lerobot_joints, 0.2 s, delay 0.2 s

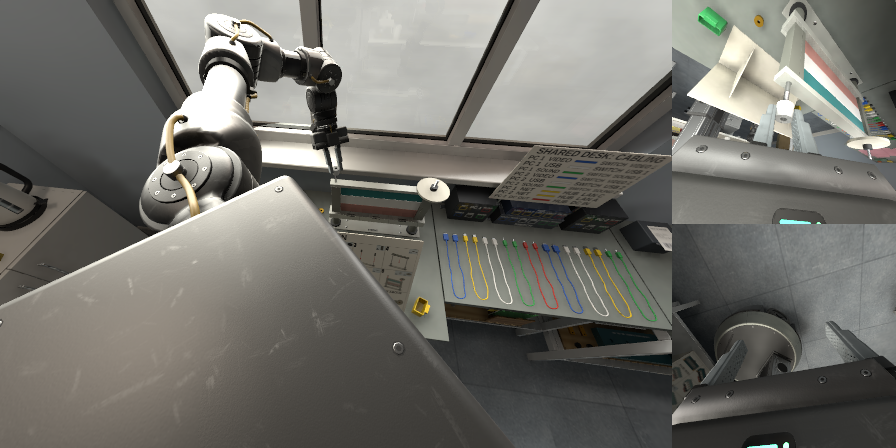R joints 14 48 -117 81 7 -31 149, 59 -401 654, 0 0 -100, -71 -71 1, 110. L joints 100 70 -123 77 -71 40 -6, 418 525 1083, -12 -52 -85, 98 -21 0, 23. Torso joints 925. Base. Head 55 57. Camera 91 58 1608, 32 45 -83, 82 -58 0
{"right_j1.pos": 13.9, "right_j2.pos": 48.0, "right_j3.pos": -117.0, "right_j4.pos": 80.7, "right_j5.pos": 7.3, "right_j6.pos": -31.4, "right_j7.pos": 149.0, "right_grip.pos": 100, "left_j1.pos": 99.9, "left_j2.pos": 69.6, "left_j3.pos": -123.2, "left_j4.pos": 76.7, "left_j5.pos": -70.7, "left_j6.pos": 40.5, "left_j7.pos": -5.8, "left_grip.pos": 21, "t1.pos": 924.9, "forward.pos": 0.0, "left.pos": 0.0, "turn_left.pos": 0.0, "pan.pos": 54.9, "tilt.pos": 56.6}

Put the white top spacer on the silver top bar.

{"right_j1.pos": 13.9, "right_j2.pos": 48.0, "right_j3.pos": -117.0, "right_j4.pos": 80.7, "right_j5.pos": 7.3, "right_j6.pos": -31.4, "right_j7.pos": 149.0, "right_grip.pos": 100, "left_j1.pos": 96.2, "left_j2.pos": 68.9, "left_j3.pos": -122.9, "left_j4.pos": 75.3, "left_j5.pos": -67.4, "left_j6.pos": 40.5, "left_j7.pos": -5.7, "left_grip.pos": 0, "t1.pos": 924.9, "forward.pos": 0.0, "left.pos": 0.0, "turn_left.pos": 0.0, "pan.pos": 54.8, "tilt.pos": 56.6}
